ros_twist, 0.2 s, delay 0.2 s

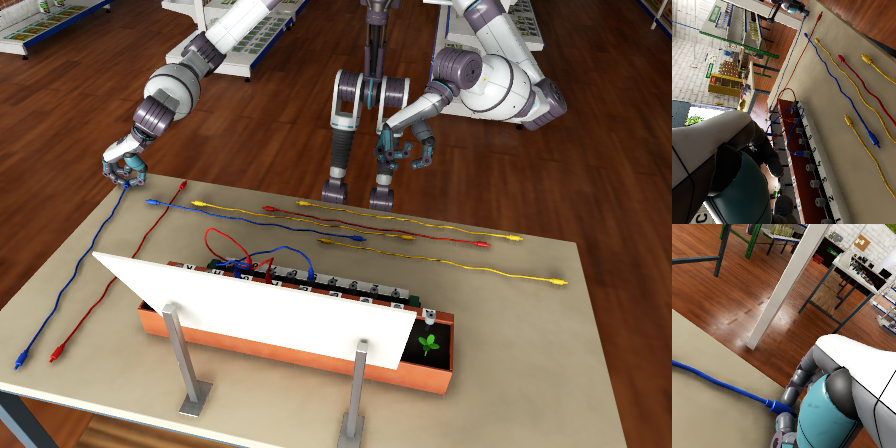R 609 -611 0, 1 0 -100, 8 -100 0, 0, tips 24 42 134, 27 72 136, 8 55 93. L 688 173 246, 62 18 -77, -27 96 1, 12, tips 24 -35 133, 26 -81 135, 9 -54 92. Base. Camera 1590 176 861, -74 -13 -66, -20 98 4

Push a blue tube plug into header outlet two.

right_twist: {linear: {x: -0.001, y: 0.004, z: 0.014}, angular: {x: 0.00, y: 0.00, z: 0.00}}
right_gripper: {position: 0.000}
right_thumb: {thumb_x: 0.000, thumb_y: 0.019, thumb_z: -0.009}
right_index: {index_x: 0.001, index_y: -0.012, index_z: -0.009}
right_middle: {middle_x: 0.000, middle_y: 0.004, middle_z: -0.009}
left_twist: {linear: {x: 0.000, y: 0.000, z: 0.000}, angular: {x: 0.00, y: 0.00, z: 0.00}}
left_gripper: {position: 0.012}
left_thumb: {thumb_x: 0.000, thumb_y: 0.000, thumb_z: 0.000}
left_index: {index_x: 0.000, index_y: 0.000, index_z: 0.000}
left_middle: {middle_x: 0.000, middle_y: 0.000, middle_z: 0.000}
cmd_vel: {linear: {x: 0.000, y: 0.000}, angular: {z: 0.00}}
